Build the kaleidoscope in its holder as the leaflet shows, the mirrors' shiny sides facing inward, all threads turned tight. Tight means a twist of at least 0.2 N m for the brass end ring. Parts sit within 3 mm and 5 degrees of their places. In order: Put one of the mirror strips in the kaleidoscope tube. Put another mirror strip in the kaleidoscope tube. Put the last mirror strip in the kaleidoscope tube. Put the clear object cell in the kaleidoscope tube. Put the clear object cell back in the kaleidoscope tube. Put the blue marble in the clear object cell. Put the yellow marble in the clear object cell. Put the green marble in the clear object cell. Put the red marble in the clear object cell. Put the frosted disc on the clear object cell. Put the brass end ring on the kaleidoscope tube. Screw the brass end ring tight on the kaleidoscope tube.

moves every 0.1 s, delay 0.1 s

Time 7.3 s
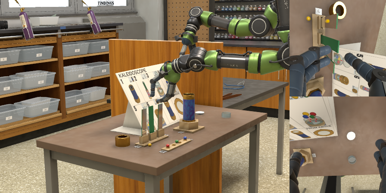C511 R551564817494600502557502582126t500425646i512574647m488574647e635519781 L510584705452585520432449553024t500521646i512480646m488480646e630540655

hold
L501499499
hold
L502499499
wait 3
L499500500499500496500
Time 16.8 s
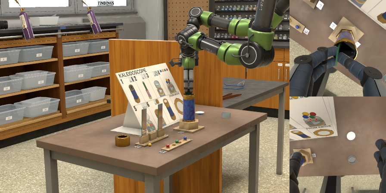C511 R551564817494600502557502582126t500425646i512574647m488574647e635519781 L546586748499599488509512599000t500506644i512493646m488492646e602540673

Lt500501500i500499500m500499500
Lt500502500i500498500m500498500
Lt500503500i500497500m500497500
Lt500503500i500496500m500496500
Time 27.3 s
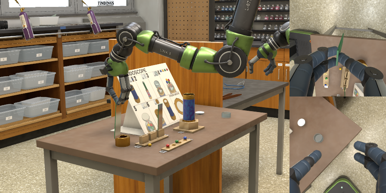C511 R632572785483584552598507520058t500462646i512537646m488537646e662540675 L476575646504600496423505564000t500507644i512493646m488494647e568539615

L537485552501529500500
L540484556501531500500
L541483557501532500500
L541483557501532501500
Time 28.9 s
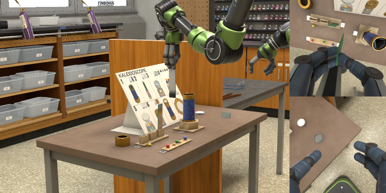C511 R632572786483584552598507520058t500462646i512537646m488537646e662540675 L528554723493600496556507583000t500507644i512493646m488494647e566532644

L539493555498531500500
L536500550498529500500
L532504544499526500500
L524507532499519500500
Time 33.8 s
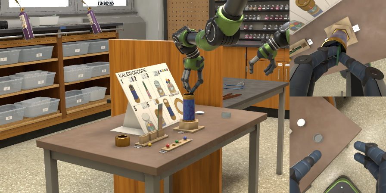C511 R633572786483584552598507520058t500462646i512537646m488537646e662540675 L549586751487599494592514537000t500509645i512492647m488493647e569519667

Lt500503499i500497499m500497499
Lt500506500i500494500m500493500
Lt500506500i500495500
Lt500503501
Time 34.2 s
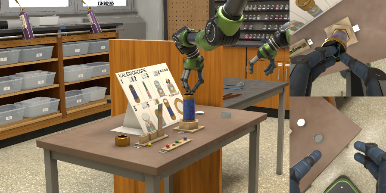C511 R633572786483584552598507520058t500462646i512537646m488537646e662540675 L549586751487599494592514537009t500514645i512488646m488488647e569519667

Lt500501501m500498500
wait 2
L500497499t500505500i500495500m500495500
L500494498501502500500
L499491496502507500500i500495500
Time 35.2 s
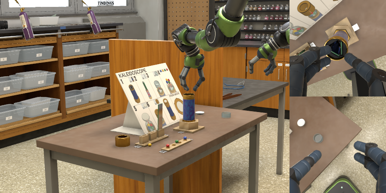C511 R633572786483584552598507520058t500462646i512537646m488537646e662540675 L548583750485599500596515524024t500521646i512480646m488480647e569520665

L491499485504538507500
L490501485505538510500
L490500485506538512500
L491501484507538514500
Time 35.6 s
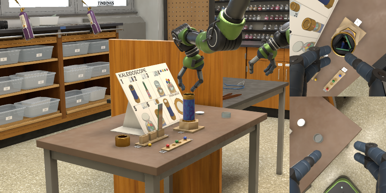C511 R633572786483584552598507520058t500462646i512537646m488537646e662540675 L545583746479597513596523483024t500521646i512480646m488480647e570524661

L491501484507537516500
L491502485506536519500
L491501485505535520500
L491501485503535521500
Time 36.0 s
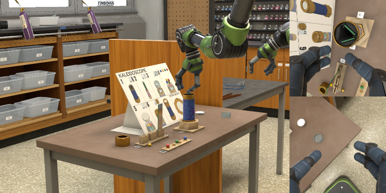C511 R633572786483584552598507520058t500462646i512537646m488537646e662540675 L541583741472590532574542447024t500521646i512480646m488480647e574530652

L490501485500534521500
L490501485495534521500
L490501486490533520500
L490500487486533518500
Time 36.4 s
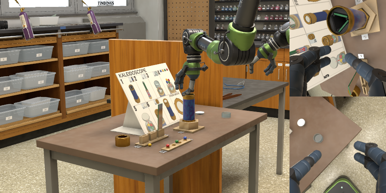C511 R633572786483584552598507520058t500462646i512537646m488537646e662540675 L537584737467582546534556425024t500521646i512480646m488480647e578534643

L490501487483532516500
L490500487481531514500
L490500487480531512500
L490500487480532511500
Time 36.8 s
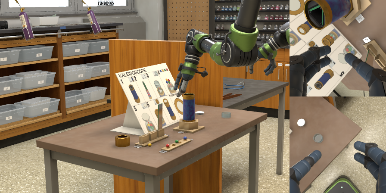C511 R633572786483584552598507520058t500462646i512537646m488537646e662540675 L534584733468584544491543410024t500521646i512480646m488480647e579535642

L490500487481533511500
L490501487483534512500
L490500486485534513500
L489501486488535515500
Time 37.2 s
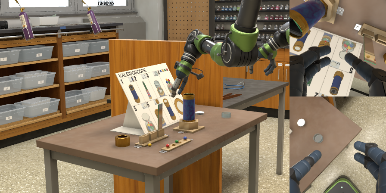C511 R633572786483584552598507520058t500462646i512537646m488537646e662540675 L530585729472589536452519414024t500521646i512480646m488480647e580535641

L489501485490536516500
L489501485491537516500
L490500484492537516500
L490501484492536517500
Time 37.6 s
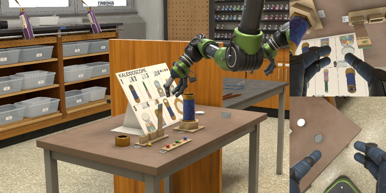C511 R633572786483584552598507520058t500462646i512537646m488537646e662540675 L526585724472589535419497442024t500521646i512480646m488480647e582538632

L490501485492536518500
L489501485492536518500
L489501485492536518500
L489501485492536518500
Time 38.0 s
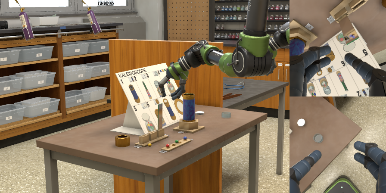C511 R633572786483584552598507520058t500462646i512537646m488537646e662540675 L522585720470587539405475482024t500521646i512480646m488480647e586541620

L490501485491535519500
L491501486492533518500
L492500488493529516500
L494500491495522512500
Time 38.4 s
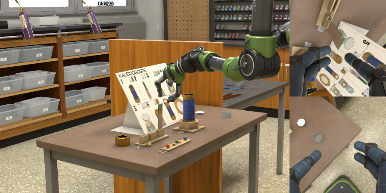C511 R632572786483584552598507520058t500462646i512537646m488537646e662540675 L518586715469585542414456525024t500521646i512480646m488480647e589542609

L495499493497515509500
L497500496498508505500
hold
L500499499
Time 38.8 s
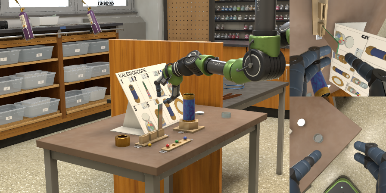C511 R632572786483584552598507520058t500462646i512537646m488537646e662540675 L516586712468584545427448545024t500521646i512480646m488480647e592542606

hold
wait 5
L501499500
hold
hold
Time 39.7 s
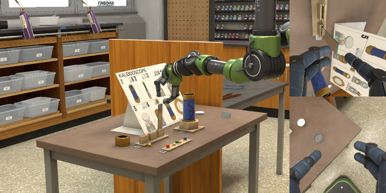C511 R632572786483584552598507520058t500462646i512537646m488537646e662540675 L516586713468584545428448546024t500521646i512480646m488480647e592542606

hold
L500500500497500498500
L498501501493500494500
L496502505486500489500
L494504508479500484500
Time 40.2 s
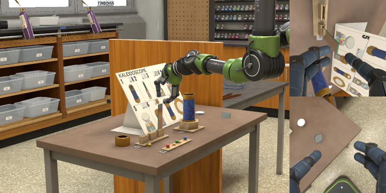C511 R633572786483584552598507520058t500462646i512537646m488537646e662540675 L516586713470586542427451547024t500521646i512480646m488480647e591542607

L494504511474501480500
L494505511472501479500
L495506510475501481500
L496508507480501485500
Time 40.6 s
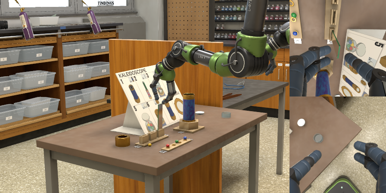C511 R632572786483584552598507520058t500462646i512537646m488537646e662540675 L514589716489598517420482557024t500521646i512480646m488480647e581540623

L498510503487500490500
L499512500t500496500i500504500m500504500
L500511499498500498500t500496499i500502500m500504499
L500508499t500489496i500508498m500509497
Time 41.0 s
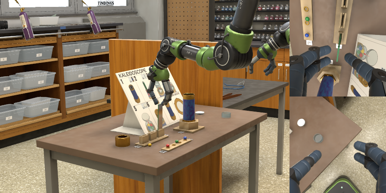C511 R632572786483584552598507520058t500462646i512537646m488537646e662540675 L513592717504600498419504558023t500520646i512480646m488481647e573536635

Lt500495500i500504500m500506500
Li500504501
Lt500499502i500502501m500502501
Lt500497500i500504500m500504500
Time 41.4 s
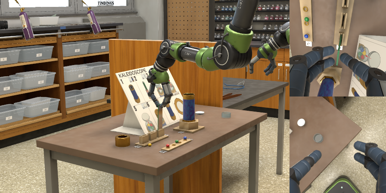C511 R633572786483584552598507520058t500462646i512537646m488537646e662540675 L513594717504600497419505559009t500513645i512486646m488488646e572536636

Lt500495500i500505500m500505500
Lt500495500i500505500m500505500
Lt500496500i500505500m500505500
Lt500501500i500505500m500501500
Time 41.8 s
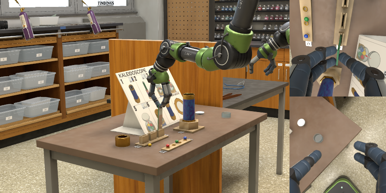C511 R632572786483584552598507520058t500462646i512537646m488537646e662540675 L513594717504600498419505559002t500509645i512490647m488492647e572536636

Lt500492496i500506497m500507497
Lt500479488i500515492m500516491
Lt500469480i500522487m500524486
Lt500468478i500524486m500526485
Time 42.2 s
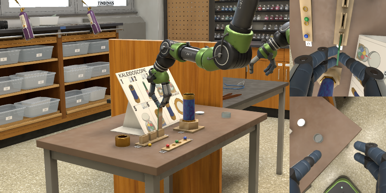C511 R632572786483584552598507520058t500462646i512537646m488537646e662540675 L513595717504600498419505559000t500508645i512493646m488493646e572536636

L500494499t500470479
L500488499t500470480
L500477499
L501468499
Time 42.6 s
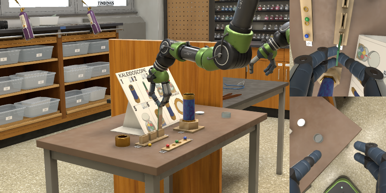C511 R632572786483584552598507520058t500462646i512537646m488537646e662540675 L513593717504600497419505559000t500507644i512493646m488494646e572536636

L501462499
L501461499
L500468499
L500477499
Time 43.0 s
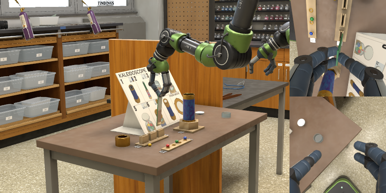C511 R632572786483584552598507520058t500462646i512537646m488537646e662540675 L513582717504600498419504559000t500507644i512493646m488494646e572536636

L500488498
hold
hold
L501499499
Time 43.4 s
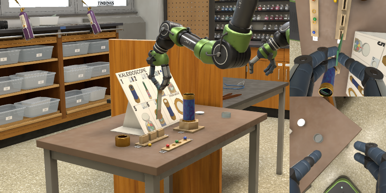C511 R632572786483584552598507520058t500462646i512537646m488537646e662540675 L513576717504600498419505559000t500507644i512493646m488494646e572536637

hold
L501498500
L503495503
L507491507
L513482515499500499500
L520474522
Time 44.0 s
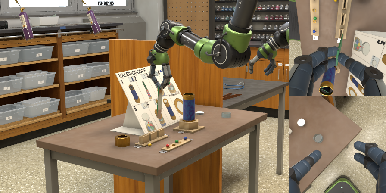C511 R632572786483584552598507520058t500462646i512537646m488537646e662540675 L514575718504600498419505559000t500507644i512493646m488494646e572535638

L526466530499500499500
L530462535499500499500
L532459537499501498500
L533460538499501498500
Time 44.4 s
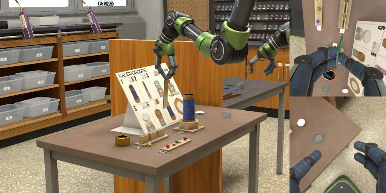C511 R632572786483584552598507520058t500462646i512537646m488537646e662540675 L522565728505600496419506559000t500507644i512493646m488494646e571532645

L534467539499501498500
L534476540498500498500
L533489538t500471481i500525485m500526484
L530498534
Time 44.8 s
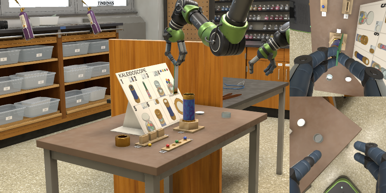C511 R633572786483584552598507520058t500462646i512537646m488537646e662540675 L534553741507600495420509559000t500507644i512493646m488494646e572526658

L524504526500500499500
L517505518
L509503509
hold
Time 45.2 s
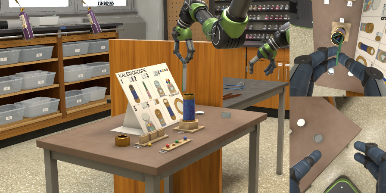C511 R633572786483584552598507520058t500462646i512537646m488537646e662540675 L543554752508599493420511559000t500507644i512493646m488494646e574521665

hold
hold
hold
hold
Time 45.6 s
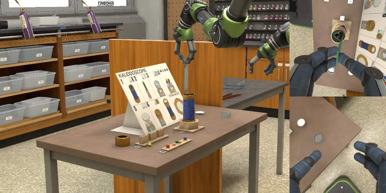C511 R633572786483584552598507520058t500462646i512537646m488537646e662540675 L544554753509599494420511559000t500507644i512493646m488494646e575521666

hold
L499499498
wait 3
L500499498
L501501498499501499500
L501503497
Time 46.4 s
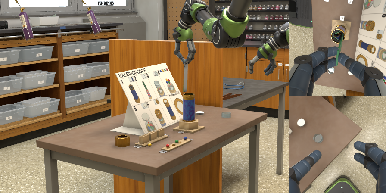C511 R633572786483584552598507520058t500462646i512537646m488537646e662540675 L543554753509599494420511559000t500507644i512493646m488494646e574521666

L501505497499501499500
L501506497500501499500
L501506497500501499500
L500506498
